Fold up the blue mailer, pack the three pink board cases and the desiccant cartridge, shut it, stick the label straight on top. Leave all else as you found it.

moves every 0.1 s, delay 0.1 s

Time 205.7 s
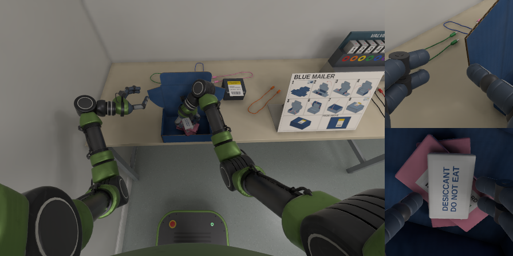C558 R493681369497600506590500544055t500464646i512535647m488537647e538642293 L440648387554524581575529441039t500528646i512472647m488472647e431650276 E500558

hold
Rm500498500 L502499499
L503499499
Rm500498500
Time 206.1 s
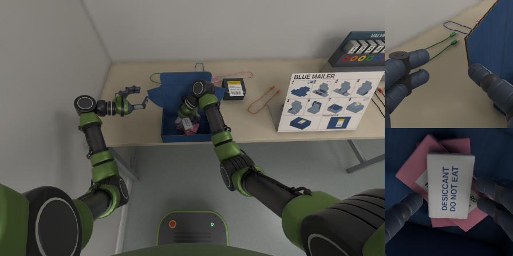C558 R493681369497600506590500544054t500464646i512535647m488536647e538642293 L440648387554524581575529441039t500529646i512472647m488472647e431650276 E500558

Rm500498500
hold
Rm500497500
hold
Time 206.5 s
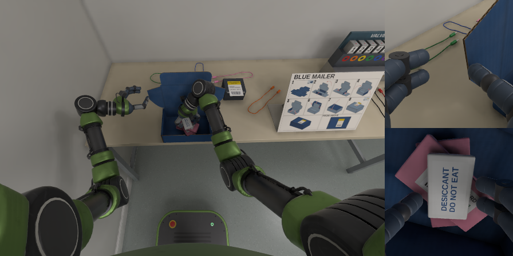C558 R493681369497600506590500544054t500464646i512535647m488536647e538642293 L440648387554524581575529441039t500529646i512472647m488472647e431650276 E500558

hold
R501489499 L513499499
R503476499501499501500t500501500i500499500 L524499500
R514458498507495507500 L535499500
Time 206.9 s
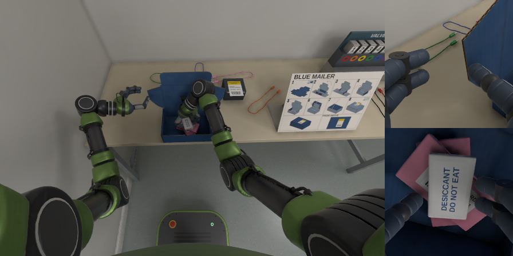C558 R493679369497600506590500544053t500464646i512535647m488534647e539642293 L443648387554524580575528441039t500529646i512472647m488472647e432651275 E500558

R529448496513491513500 L536499500
R548448494520491517500t500504499i500497499m500497499 L528499499
R562455493524492519500t500501500i500499500m500499500
R571464496527494519500t500504500i500497500m500497500
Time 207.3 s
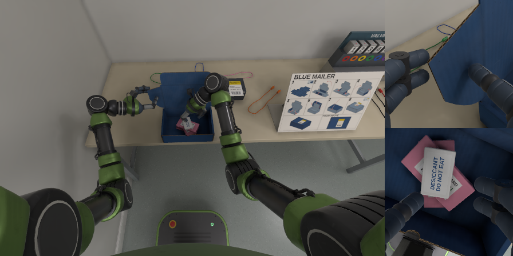C558 R504664368481596522585505552049t500467645i512533646m488532646e546646287 L452648388554525581575528441039t500529646i512472647m488472647e435652273 E500558

R576471500528495517500t500501500m500499500
R577476507529495516500t500504500i500497500m500497500 L501499499
R576480514530495514500t500501500i500499500m500500501
R571482524531492512500t500504500i500497500m500497500
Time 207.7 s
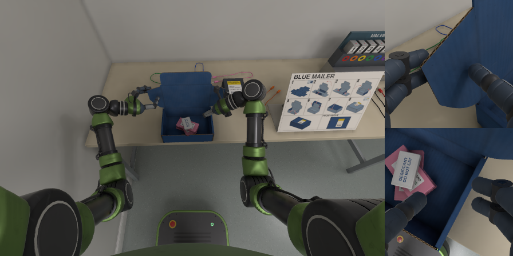C558 R526656371462580547581504558044t500469645i512531647m488530647e557651278 L452648388554524580575528441039t500529646i512472647m488472647e435652274 E500558

R563484533533489511500t500501500i500499500m500499500
R549486541534487509500i500499500
R534489544536486509500t500501500m500499500
R518492539538489508500t500501500i500498500
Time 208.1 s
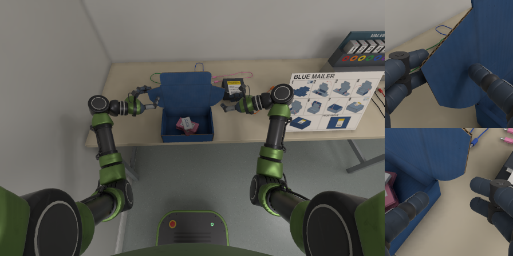C558 R543651383447554565573491567042t500471645i512530647m488529647e564649280 L452648388554524580575529441039t500529646i512472647m488472647e435652274 E500558

R505495530539493507500t500501500
R490497518530497505500t500499500m500499500
R477498507t500499500
R467498501
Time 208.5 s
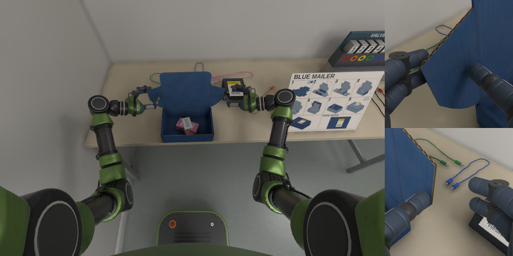C558 R542649391440526575570473566040t500471645i512528647m488528647e565650279 L452648388554524580575529441039t500529646i512472647m488472647e435652273 E500558

R464499499
R473499498
R484500498
hold
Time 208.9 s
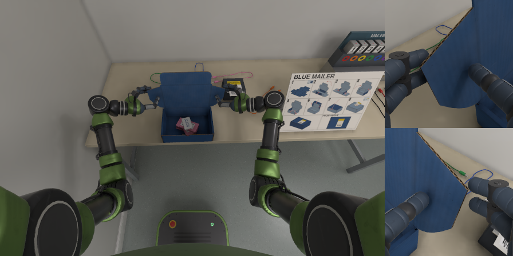C558 R533649391440525576571471565040t500471645i512528647m488528647e562651277 L452648388554524580575528441039t500529646i512472647m488472647e435652273 E500558

hold
R500499499
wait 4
L499499499
hold
hold
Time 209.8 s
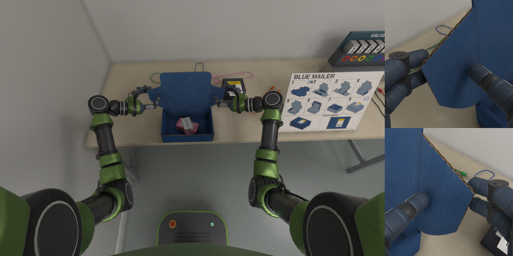C558 R533649391440525576571472565040t500471645i512528647m488528647e562651277 L452648388554524580575529441039t500529646i512472647m488472647e435652274 E500558

R494499498 L505499498
R489499498t500504500i500497500m500497500 L510499497t500497500i500503500m500503500
R488499497t500505499i500496499m500496499 L511499496500499500500t500494498i500504499m500504499
R493499497499501500500t500503500i500497500m500497500 L507499496499498500500t500496500i500503500m500503500
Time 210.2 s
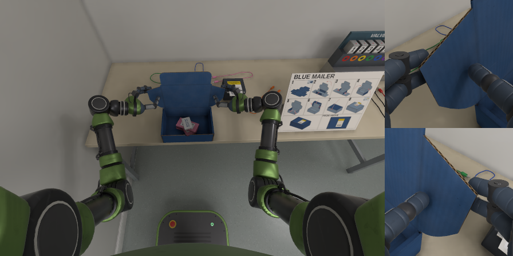C558 R531649390440525576571472565037t500472645i512527647m488527647e561651277 L454648387554524581575529441037t500527646i512473647m488473647e435652273 E500558

R497499497499502500500t500504500i500495500m500495500 L502500496499497500500t500499500
R500499497499503500500t500504499i500497499m500497499 L500500497498497500500t500495499i500504499m500504499
R501499497499503500500t500502500i500498500m500498500 L500499497t500488496i500509498m500509498
R501499497499503500500t500504500i500496500m500496500 L500499497499498500500t500487495i500510497m500510497
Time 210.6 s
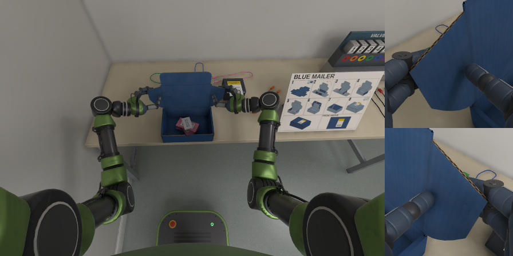C558 R530649390442525577572472564028t500477645i512522646m488522646e560651275 L454648387552525582577528443028t500522645i512476646m488477646e436653271 E500558

R501499497498503500500t500503501m500497501 L500499497499497500500t500486495i500512497m500511497
R501499496498503500500t500507501i500493501m500493501 L500499496498496500500t500493497i500507498m500507498
R499498493494506500500t500501500i500499500m500499500 L502498493494493500500
R497498489490510500500t500506497i500495498m500496498 L504498490490489500500t500499500i500501500m500500499
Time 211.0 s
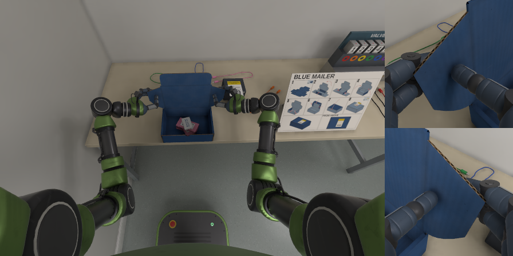C558 R530649389444527578574473562020t500482646i512519647m488518647e560652274 L454648386549527583579527444007t500511640i512485644m488487644e437653270 E500558

R494498486486514500500t500510495i500491496m500493496 L507498487486486498500t500495499i500505499m500505499
R491498484484517501500t500506497i500495498m500496498 L509497485484483497500t500494499i500506499m500507498
R489497485485520502500t500504499i500495499m500495499 L511497486485481496500t500494499i500507499m500510498
R488497487486522503500t500504500i500496500m500494499 L512497488487478496500t500493498i500506499m500513496
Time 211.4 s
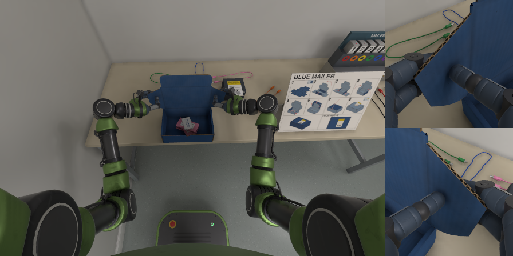C558 R529649386456539581582482554009t500488642i512513644m488516645e558654268 L456648382538539584586518453004t500508640i512488643m488485645e440655265 E500558

R488497489489523503500t500505499i500494499m500491498 L513497490489476497500t500493497m500514494
R487498490490524502500t500506498i500494498m500489497 L514497492491475498500t500492497i500508497m500517493
R487498492491525502500t500506497i500494497m500488496 L514497493492475498500t500492497
R486498493492526502500t500506497i500494497m500487495 L514497495492475497500
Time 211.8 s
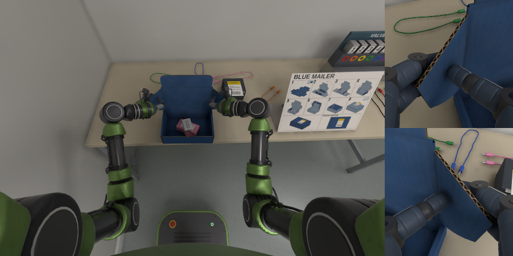C558 R526648383475549584593489534001t500493641i512509644m488514645e555655263 L459648380518549586596511474000t500505640i512491643m488488644e443656258 E500558

R486498495492526503500t500506497i500493497m500486494 L514497496493474496500t500492497i500508497
R485498496493526504500t500508497i500490497m500484494 L514497498493474496500m500514495
R486498498493525505500 L514497499494474495500t500491496i500509497
R486498498494525505500m500484494 L513498499494475494500
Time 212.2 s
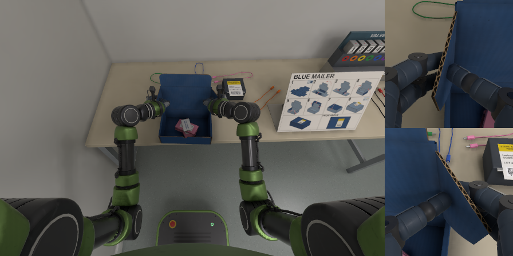C558 R522648382497556583600494508000t500494640i512508644m488512645e552656261 L462648379496556583600506500000t500505641i512490644m488490644e445656256 E500558

R487500495497522506500t500509497i500490496 L512500495498477493500t500490495i500510497
R489503490501520507500m500484494 L511503490501481493500
R492509481507515508500t500510496 L509508481507486493500t500489495
R495515473512510508500 L508514473512491493500
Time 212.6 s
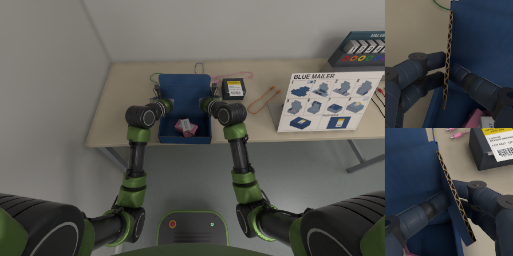C558 R520648380513558580599500484000t500494642i512507644m488511645e551656257 L465648378481559579597500524000t500506641i512490644m488491644e446657253 E500558

R497521469516505508500m500485493 L506520469517495494500i500511496m500513494
R499526469518501507500i500489495 L505525468519499495500
R500531471520498505500 L504529470521503496500
R501535474521495503500 L503532473522505498500
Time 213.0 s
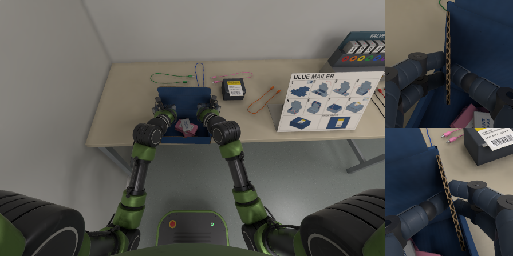C558 R519653372513545588597512479000t500494642i512507644m488510645e557657240 L467653370479546587595489529000t500505642i512489645m488491645e442656235 E500558

R502535479520495502500 L501532478520506500500
R503533484517495501500 L500530483518505501500
R504530488515497500500 L498526487516504501500i500515494m500510495
R505524492511498500500 L497520491512502501500
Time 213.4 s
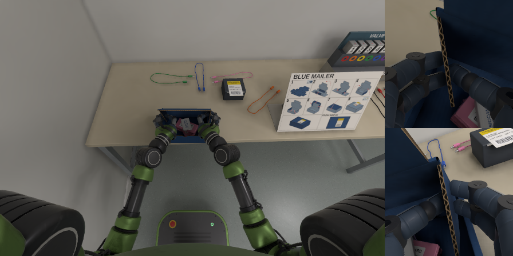C558 R519661366507526596598517488000t500494642i512508644m488510645e561655228 L468661364485526595596482520000t500506642i512488645m488493644e439654222 E500558

R504517495
hold
hold
Lt500488493i500512495
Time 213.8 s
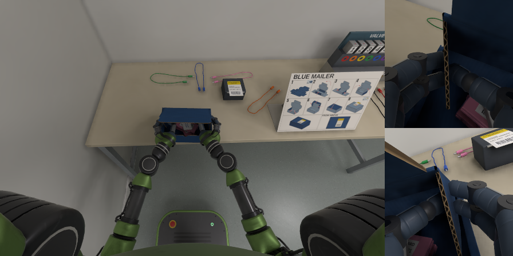C558 R520665364506518598598518491000t500494642i512507644m488510645e562655226 L467665362486518597597481518000t500506642i512490645m488492644e439654220 E500558

hold
hold
hold
L500500500
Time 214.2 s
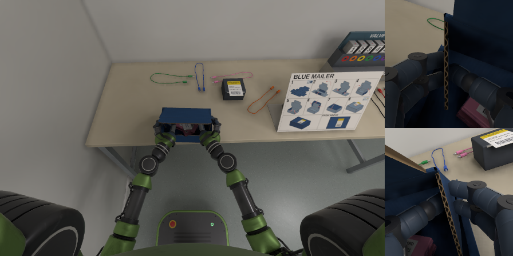C558 R520665364506518598598518491000t500494642i512507643m488510645e562655226 L466665362486518597597481518000t500506642i512490645m488492644e439654220 E500558

Lt500491496i500509497m500508497
L499501500t500497499i500503499m500503499
L498501500t500501500i500499500m500499500
Lt500502500i500498500m500498500
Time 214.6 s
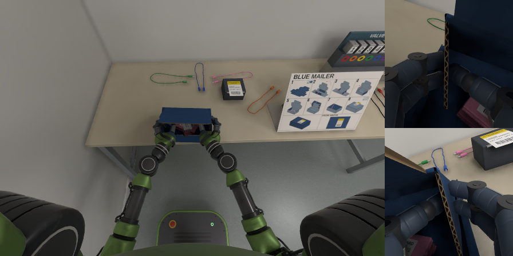C558 R520665364506518598598518491000t500494642i512507643m488510645e562655226 L466665362486518597597482518000t500506642i512489645m488490645e439654220 E500558

Ri500491496m500484492 L498500500t500500499i500500499m500501499
L498499500t500501500i500499500m500500499
L497499497t500504500i500497500m500498499
L495499485t500511502i500491501m500492500
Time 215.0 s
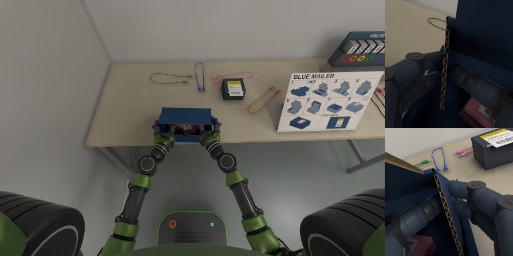C558 R520665364506518598598518491000t500493642i512506643m488510645e562655226 L465665362486518597597482517004t500508642i512487645m488487645e440654220 E500558

L492500470t500509502i500493501m500493501
L490500458t500511502i500493501m500489501
L487499455500501500500t500508502i500496501m500491501
L480496471498506498500t500510502i500494501m500492501
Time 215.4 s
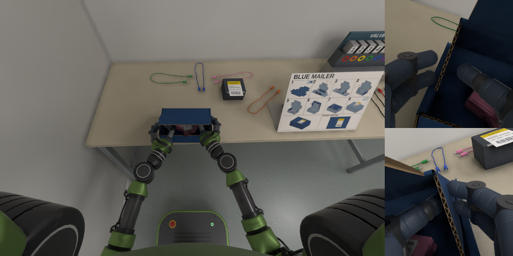C558 R520665364506518598598518491000t500493642i512506643m488510645e561655226 L463665351486518597597482517025t500520644i512479646m488476646e438650209 E500558

L472493491496513495500t500506501m500498501
L467490513494518494500t500508500i500493500m500496500
L466490525492521493500t500504500i500496500m500499500
L468490535490521494500t500507500i500493500m500494500
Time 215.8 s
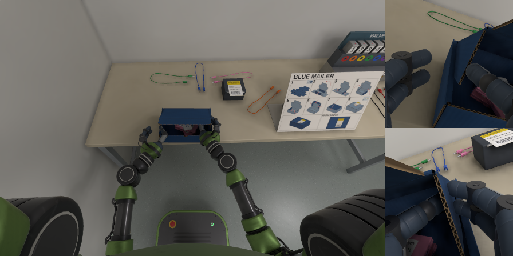C558 R519665364506518598598518491000t500493642i512506643m488510645e561655226 L454663351502523597597477503039t500529645i512473647m488472647e450651212 E500558

L471491540489522495500t500503500i500497500m500497500
L477492544488522496500t500508500i500493500m500493500
L484491546487522497500t500503500i500497500m500497500
L492491547486521498500t500508500i500492500m500492500
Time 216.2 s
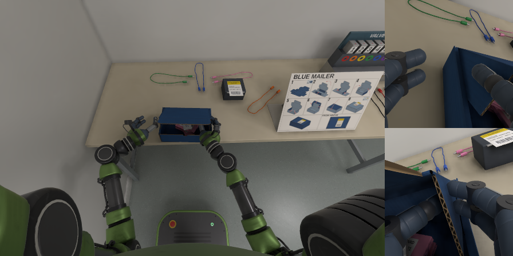C558 R520665364506518598598518491000t500493642i512506643m488510645e562655226 L447660364526533591594471483051t500535645i512467647m488467647e448657237 E500558

L500491547485521498500t500503500i500496500m500497500
L509491546485520499500t500508500i500492500m500492500
Rt500510495i500492497m500483491 L517492544484520500500t500503500i500497500m500497500
L525493540484520502500t500508500i500492500m500492500
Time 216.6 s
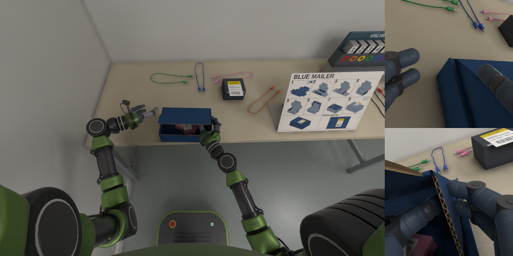C558 R520665364506518598598518491000t500493642i512506643m488510645e562655226 L449658378546545577588465468064t500541645i512460647m488460647e438655262 E500558

L532495536483520503500t500503500i500497500m500497500
L540497531483519504500t500508500i500491500m500492500
L548498527483519504500t500503500i500497500m500497500
L555500522482518505500t500508500i500491500m500491500
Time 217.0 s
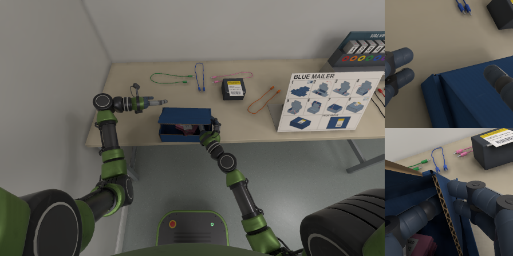C558 R520665363506518598598518491000t500493642i512506643m488510645e562655225 L458658387557557559582462458075t500547646i512455647m488455647e435650278 E500558

L561503517482518507500t500503500i500497500m500496500
L566505511482518508500t500508500i500492500m500491500
L571508506482517509500t500503500i500497500m500497500
L575511502481517510500t500508500i500492500m500492500
